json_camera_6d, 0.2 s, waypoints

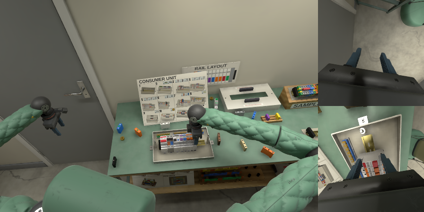R 198 175 1066, 10 67 74, 4 74 -68, 56. L -575 135 1124, 9 68 73, 4 73 -68, 56. Camera 992, -10 -67 -73
{"right": {"position": [0.198, 0.175, 1.066], "rotation": [0.994, -0.100, -0.043, 0.044, 0.735, -0.676], "gripper": 0.056}, "left": {"position": [-0.575, 0.135, 1.124], "rotation": [0.995, -0.093, -0.043, 0.039, 0.731, -0.681], "gripper": 0.056}}

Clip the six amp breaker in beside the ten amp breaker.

{"right": {"position": [0.196, 0.158, 1.048], "rotation": [0.994, -0.095, -0.046, 0.039, 0.735, -0.677], "gripper": 0.056}, "left": {"position": [-0.575, 0.135, 1.125], "rotation": [0.995, -0.092, -0.041, 0.040, 0.731, -0.681], "gripper": 0.056}}
